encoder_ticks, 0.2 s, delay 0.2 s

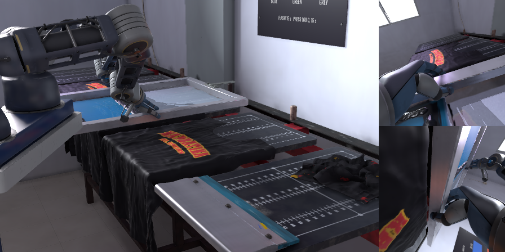R joints -32 79 54 94 19 -36 -142, 458 482 956, 69 39 -61, -55 83 -10, 30, tips 13 21 104, 16 64 105, 3 63 105, -11 59 102. L joints 58 83 -53 78 159 25 -57, 223 871 959, 34 51 -79, 68 -71 -17, 31, tips 13 -20 104, 18 -62 105, 3 -64 105, -11 -65 102. Torso joints 688. Camera 780 -988 1379, -13 95 -30, 99 13 -3
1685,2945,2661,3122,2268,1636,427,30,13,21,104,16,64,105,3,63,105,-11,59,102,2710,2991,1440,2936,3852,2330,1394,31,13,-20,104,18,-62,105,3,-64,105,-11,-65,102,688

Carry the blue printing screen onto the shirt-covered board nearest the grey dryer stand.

1833,2932,2670,3200,2200,1682,421,15,15,57,87,17,38,97,3,51,101,-10,56,102,2491,3060,1302,3115,3862,2389,1584,16,18,-56,87,17,-39,98,4,-52,102,-10,-59,101,690
